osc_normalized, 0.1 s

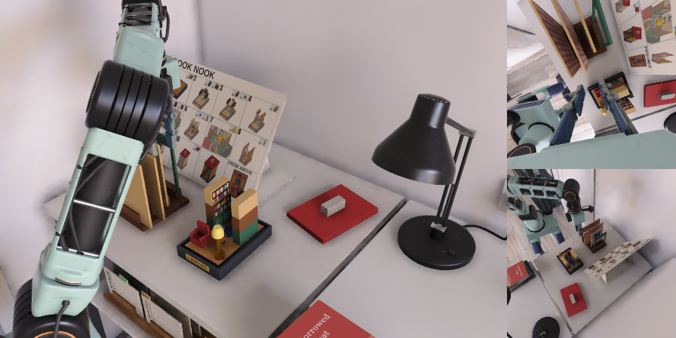R 378 282 246, -1 0 -100, 100 5 -1, 34. Base. Camera -19 -599 817, 48 67 -57, 80 -60 -3

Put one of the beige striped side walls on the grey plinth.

[-0.031, 0.129, -0.004, 0.012, 0.003, 0.041, 0.51, 0.000, 0.000, 0.000]
